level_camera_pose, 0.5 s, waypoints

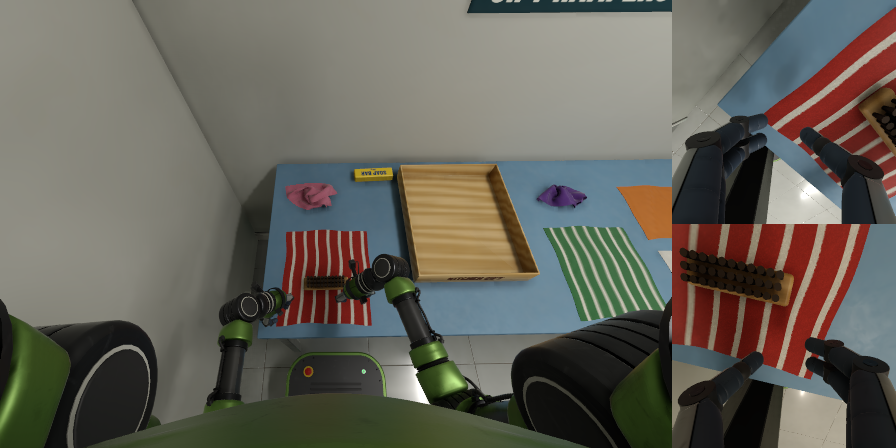R 56 905 247, -8 100 6, 94 6 32, 44, tips 0 -31 145, 12 30 146, -12 30 146. L -183 927 203, 0 100 0, 74 0 67, 34, tips 0 26 145, 12 -25 147, -12 -25 147. Base. Head 0 60. Camera 998, 0 87 50, 100 0 0
R514726312492600506594506532044t500500500i500500500m500500500 L454732301500600500574500567034t500500500i500500500m500500500 B500500500 E500500

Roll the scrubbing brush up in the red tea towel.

R518727307496600505600505497037t500502501i500497500m500496500
